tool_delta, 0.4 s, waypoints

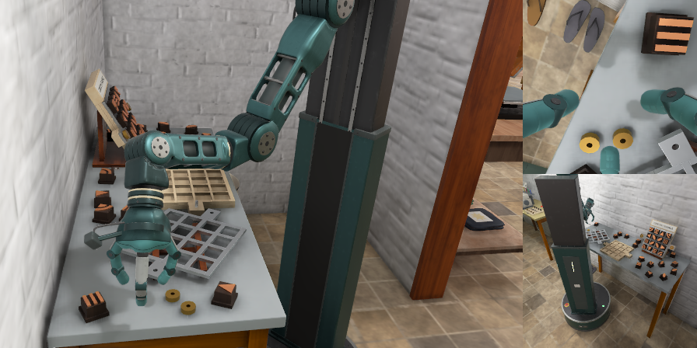R -165 556 716, -3 100 0, -16 0 99, 61, tips 0 -39 153, 34 19 152, -34 19 152. Base. Camera 637, 4 41 91, 100 -9 0

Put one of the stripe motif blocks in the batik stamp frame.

R589512512503523531501t500500500i500500500m500500500 B500500500
